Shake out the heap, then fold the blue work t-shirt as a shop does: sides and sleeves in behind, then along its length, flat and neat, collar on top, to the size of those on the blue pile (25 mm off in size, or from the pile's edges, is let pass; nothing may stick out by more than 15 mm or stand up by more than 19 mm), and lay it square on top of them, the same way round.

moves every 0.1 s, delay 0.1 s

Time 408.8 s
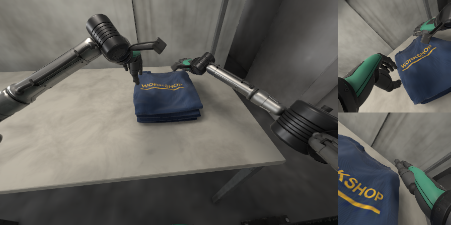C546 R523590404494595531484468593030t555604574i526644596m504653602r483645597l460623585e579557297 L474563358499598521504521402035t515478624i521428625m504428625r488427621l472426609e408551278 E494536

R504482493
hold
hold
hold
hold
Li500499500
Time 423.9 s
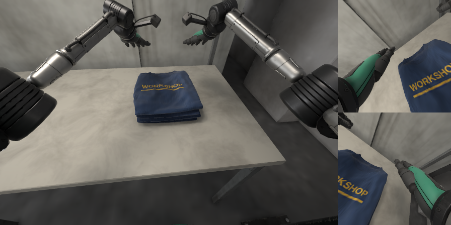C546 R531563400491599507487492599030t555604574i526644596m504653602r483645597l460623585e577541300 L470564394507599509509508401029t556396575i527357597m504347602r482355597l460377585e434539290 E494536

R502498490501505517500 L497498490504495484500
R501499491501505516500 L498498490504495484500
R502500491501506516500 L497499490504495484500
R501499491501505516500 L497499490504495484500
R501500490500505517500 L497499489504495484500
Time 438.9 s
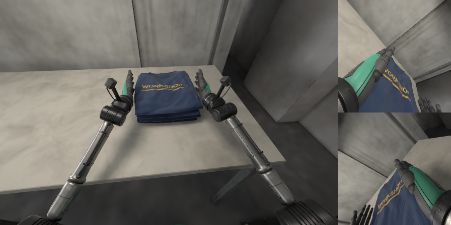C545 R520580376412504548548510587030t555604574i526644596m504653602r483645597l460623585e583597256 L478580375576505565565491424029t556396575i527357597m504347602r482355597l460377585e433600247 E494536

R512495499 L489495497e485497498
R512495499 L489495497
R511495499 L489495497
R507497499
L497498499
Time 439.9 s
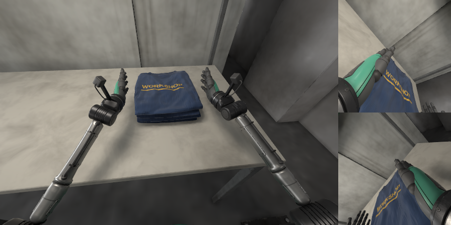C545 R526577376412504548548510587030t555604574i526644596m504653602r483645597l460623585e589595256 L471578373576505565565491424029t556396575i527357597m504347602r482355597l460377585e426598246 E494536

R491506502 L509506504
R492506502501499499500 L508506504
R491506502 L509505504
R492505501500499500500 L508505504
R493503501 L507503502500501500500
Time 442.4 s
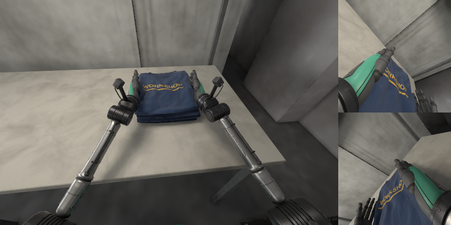C545 R513581376411505546546509588030t555604574i526644596m504653602r483645597l460623585e578599257 L484581376577505563563491423029t556396575i527357597m504347602r482355597l461377584e437600249 E494536

hold
Ll499501501
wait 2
Rl500500501
Ll498501501
hold
Rl500500499
Rl500501498 Ll499500500
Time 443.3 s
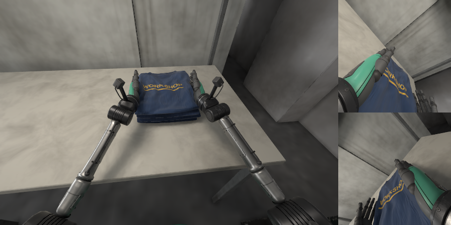C545 R513581376411505546546509588030t555604574i526644596m504653602r483645597l460623585e578599257 L484581376577505563563492423029t556396575i527357597m504347602r482355597l460378585e437600249 E494536

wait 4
Rl499502496
Rl499502496
Rl499502495
Rl499503494
Rl499503493
Rl499504493
Rl500500499
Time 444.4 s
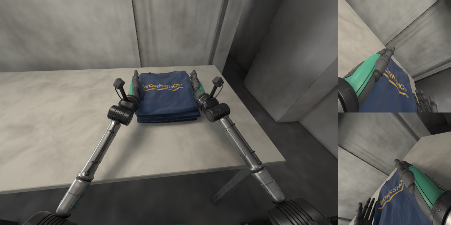C545 R513581376411505546546509588030t555604574i526644596m504653602r483645597l460625583e578599257 L484581376577505563563492423029t556396575i527357597m504347602r482355597l460377585e437600249 E494536

Rl501499503
Rl501498503
Rl501497504
Rl500498502
hold
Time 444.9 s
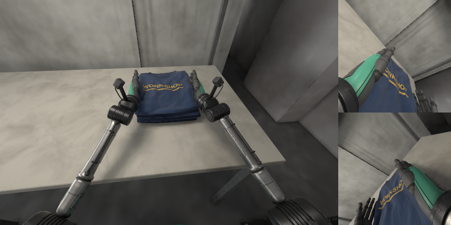C545 R513581376411505546546509588030t555604574i526644596m504653602r483645597l460623584e578599257 L484581376577505563563492423029t556396575i527357597m504347602r482355597l460377585e437600249 E494536

hold
Ll500500501
hold
hold
Ll499499499
hold
Ll498499498
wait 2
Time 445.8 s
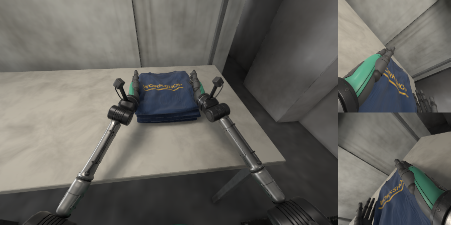C545 R513581376411505546546509588030t555604574i526644596m504653602r483645597l460623585e578599257 L484581376577505563563492423029t556396575i527357597m504347602r482355597l460376584e437600249 E494536

hold
Ll498499498
hold
Ll498498496
hold
Ll499497495
Ll499498495
Ll499498495
Ll499497494
Ll499496493
Ll499496491
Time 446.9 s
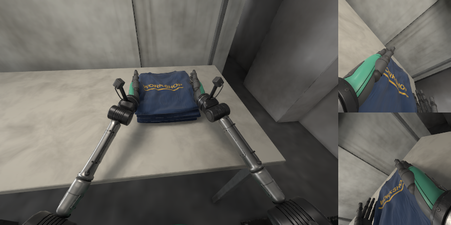C545 R513581376411505546546509588030t555604574i526644596m504653602r483645597l460623585e578599257 L484581376577505563563491423029t556396575i527357597m504347602r482355597l460377585e437600249 E494536

Ll499496491
hold
Ll501503505
Ll502507511
Ll501504508
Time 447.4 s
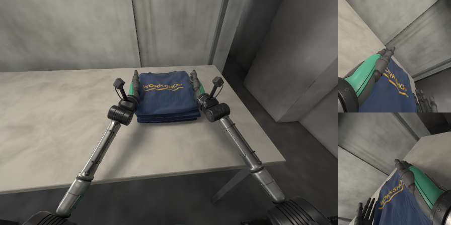C545 R513581376411505546546509588030t555604574i526644596m504653602r483645597l460623585e578599257 L484581376577505563563491423029t556396575i527357597m504347602r482355597l459372577e437599249 E494536

Ll500502503
Ll500500501
hold
hold
Ll500501501
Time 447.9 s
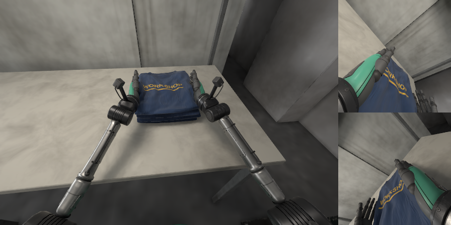C545 R513581376411505546546509588030t555604574i526644596m504653602r483645597l460623585e578599257 L484581376577505563563491423029t556396575i527357597m504347602r482355597l460376585e437600249 E494536

Ll499500500
Ll500501500
Ll500501500
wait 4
Ll499499500
hold
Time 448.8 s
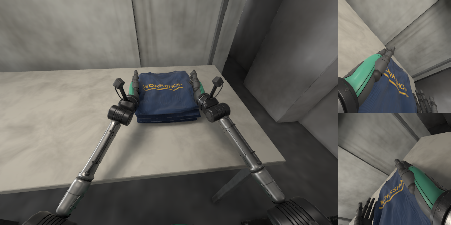C545 R513581376411505546546509588030t555604574i526644596m504653602r483645597l460623585e578599257 L484581376577505563563491423029t556396575i527357597m504347602r482355597l460378585e437600249 E494536

hold
Ll500500499
hold
Ll500499498
Ll500499498
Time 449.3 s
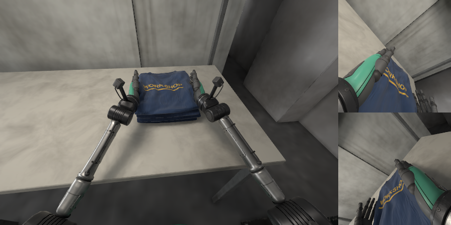C545 R513581376411505546546509588030t555604574i526644596m504653602r483645597l460623585e578599257 L484581376577505563563491423029t556396575i527357597m504347602r482355597l460378586e437600249 E494536

Ll500498497
hold
R502500500 L498500500l499498496
R504499500 L496500499l499498495
R505499500 L495499499l499497494
R505499500 L495499499l499497494
R505500500 L495499500l500499498
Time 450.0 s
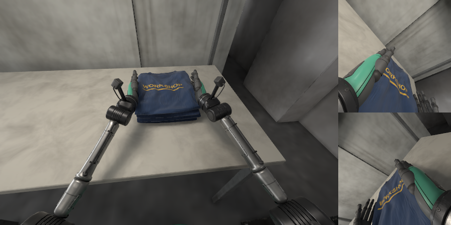C545 R514581376411505546546509588030t555604574i526644596m504653602r483645597l460623585e579598257 L483581376577505563563491423029t556396575i527357597m504347602r482355597l460377585e436599249 E494536

R506500501 L495500500
R506500501 L495500499
R505499501 L495500499499499500500l499499498
R505499500 L495499499
R505499500 L495499499
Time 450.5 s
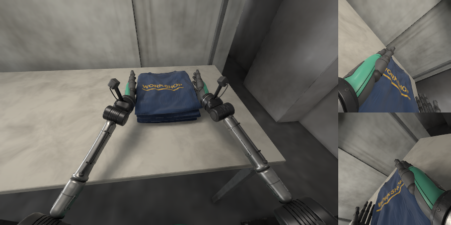C545 R517581376411505546546509588030t555604574i526644596m504653602r483645597l460623585e582597257 L480581376577505564564491424029t556396575i527357597m504347602r482355597l460379587e434599248 E494536

R506500500 L495499499l500498498
R506499500500500499500 L495499499
R508497500 L493497499l500498497
R510495499 L490496497e486497499
R511494499 L488494497e484496499
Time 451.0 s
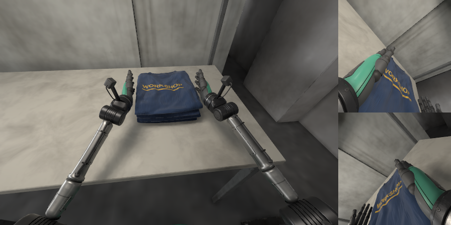C545 R520580376411505546546509588030t555604574i526644596m504653602r483645597l460623585e585596257 L477580375577505564564490424029t556396575i527357597m504347602r482355597l460378586e432599248 E494536

R511494499 L489494496
R512494499 L489494497
R511495499 L490495497l499498498
R507497499 L493496498
Ll500498497
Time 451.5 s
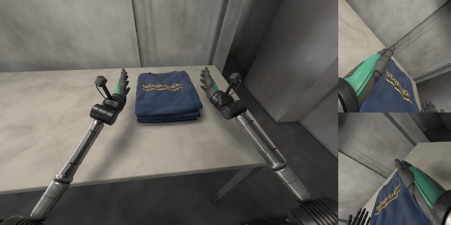C545 R526578376411505546546509588030t555604574i526644596m504653602r483645597l460623585e590594257 L472578374577505564564491424029t556396575i527357597m504347602r482355597l460378587e426598247 E494536

Ll500498497
Ll500500499
hold
R500495500500499496500 L500495499499502503500l500501501
R501487499500497490500e518484510 L500487498498503510500
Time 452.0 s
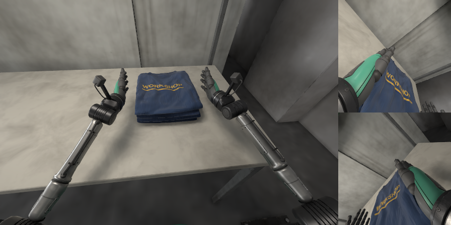C545 R526578376411506546546509588030t555604574i526644596m504653602r483645597l460623585e591594257 L471578374577505564564490424029t556396575i527357597m504347602r482355597l460377585e425598246 E494536

R502479498500496485500e526476514 L499479497497504515500
R502478497500495483500 L499478497497505517500
R502478496500495483500 L499479497497505517500
R502479497500495483500 L499479497497505516500
R501478497500495483500 L499479496496505516500
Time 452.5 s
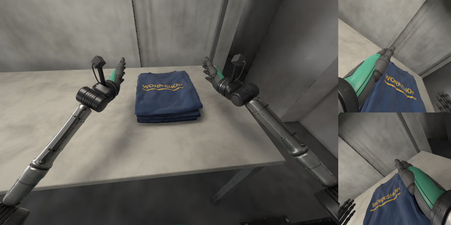C545 R527569375413528540541497591030t555604574i526644596m504653602r483645597l460623585e601583263 L471569372577528557559502420029t556396575i527357597m504347602r482355597l460377585e414589252 E494536

R501479497500495483500 L499479497496505517500
R501483496500495484500 L500483496497505517500
R502490496499495484500 L501490495497505516500
R502496496499496484500 L501496494497505515500
R501498497500496484500 L501498494497505515500
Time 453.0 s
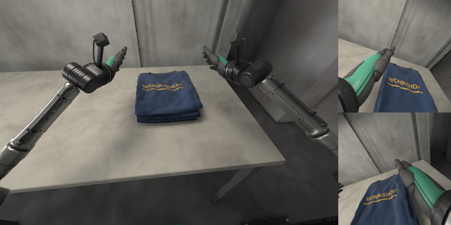C545 R528562373421552533531487594030t555604574i526644596m504653602r483645597l460623585e607571269 L471562370570552549550512414029t556396575i527357597m504347602r482355597l460377585e406578260 E494536

R500498496500495485500 L501498494497504515500e493482509
R501497496500495485500 L502498494497504515500
R502498496500496484500 L501497495497504516500
R501498496500496484500 L502498494497505516500
R500498496500495484500 L502498495497505515500
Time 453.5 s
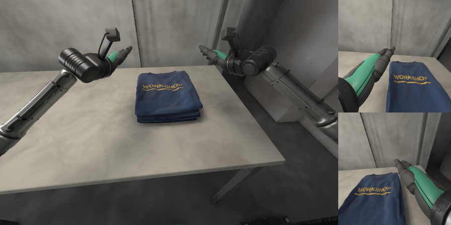C545 R529563371436572528519480596030t555604574i526644596m504653602r483645597l460623585e608565273 L471562367557572541540520410029t556396575i527357597m504347602r482355597l460377585e403570264 E494536

R500498496500495485500 L502498494496505515500
R500498496500495485500 L502498494497504515500
R500498496500496485500 L503498494497504515500
R500498496500496484500 L503499494497505515500
R501499496500496484500 L502498494497505516500
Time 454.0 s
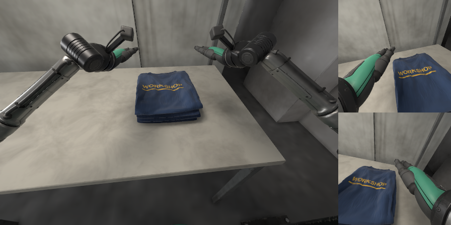C545 R530562369455586523506477597030t555604574i526644596m504653602r483645597l460623585e607561277 L471562364539586533527523407029t556396575i527357597m504347602r482355597l460377585e404564268 E494536

R501499496500495484500 L501499495497504516500
R500499496500495485500 L502499495497504515500
R500499496500496485500 L503499494497505515500
R500499496500496484500 L503499494497505515500
R500499496500496484500 L503499494497504516500
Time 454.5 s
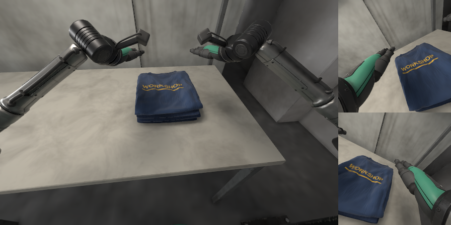C545 R531562367479595521492477597030t555604574i526644596m504653602r483645597l460623585e604557282 L472562360517595525513523404029t556396575i527357597m504347602r482355597l460377585e406558273 E494536

R499499496500495485500e495489509 L502499494497504515500
R499500496500496488500 L502499495497503512500e504488507
L501499498498502506500
R500499499 L500499499
hold
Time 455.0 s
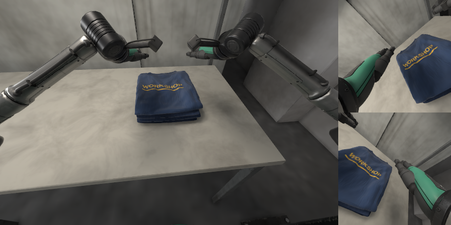C545 R532562365496598521482479596030t555604574i526644596m504653602r483645597l460623585e602553285 L472562358499598521504521402029t556396575i527357597m504347602r482355597l460377585e408553277 E494536

hold
R497511500503500501500 L502511501504500500500
R495523499507499502500 L503523502508501500500
R493532498509498502500 L504531502510502500500
R493530498510498502500 L503530502510502500500
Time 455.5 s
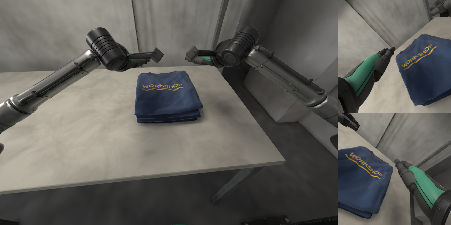C545 R530568365494596526482473595030t555604574i526644596m504653602r483645597l460623585e603555283 L472568359500596527503527404029t556396575i527357597m504347602r482355597l460377585e407556275 E494536

R493530498510498502500 L504530502510502500500
R493530499510498502500 L503530502510501500500
R493530499510498502500 L504530502511502500500e496516488
R494529499509498502500 L504530502510502500500e497515488
R495526499506499501500 L503527502506501500500e499512492
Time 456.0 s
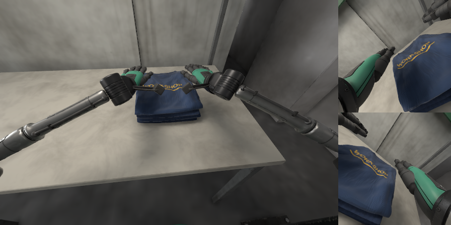C545 R527583365490590542480457588030t555604574i526644596m504653602r483645597l460623585e606563276 L474583361500590544500544410029t556396575i527357597m504347602r482355597l460377585e405565269 E494536

R496522499 L503523502
R497520500 L502520502
R498519501 L502520502
R498519501 L502520501
R497519500 L502519501
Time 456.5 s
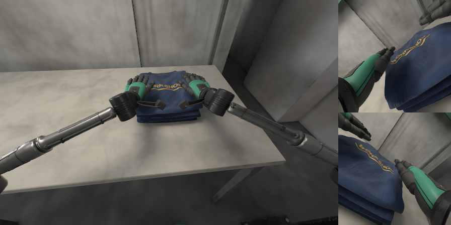C546 R525594366489589545480454586030t555604574i526644596m504653602r483645597l460623585e605569273 L476594362501588547499547412029t556396575i527357597m504347602r482355597l460377585e406570266 E494536

R497519500 L502519502
R498519500e498504498 L502519502
R498512500 L501512501
hold
L500500499
